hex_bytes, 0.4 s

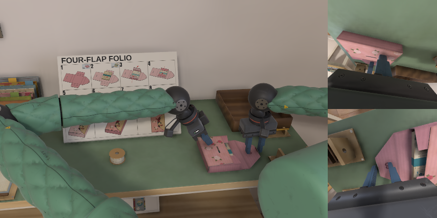R 328 715 864, 5 100 1, -99 5 -16, 32. L 169 689 871, 57 82 9, -16 0 99, 0. Camera 733, 1 54 84, 100 -3 0

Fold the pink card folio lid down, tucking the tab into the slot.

80382D8286598157FAB4F8068007FB7FE8007FDFF9
